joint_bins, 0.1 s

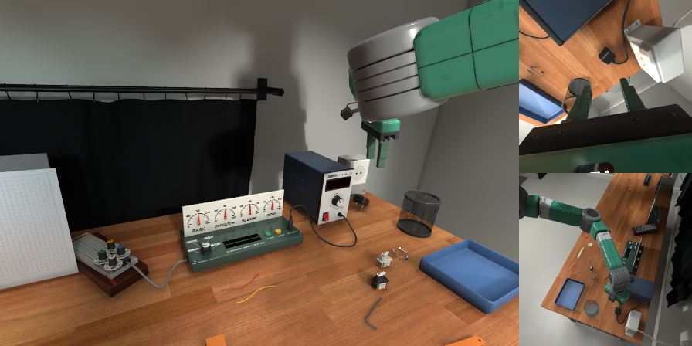R joints -25 70 83 81 -73 -84 -122, 561 -186 168, 4 -18 -98, 93 -35 10, 49. Torso joints 254. Base. Camera 80 414 371, 84 -42 -35, -44 -90 4

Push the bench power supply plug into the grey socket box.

129 122 128 120 131 135 115 114 128 128 128 128
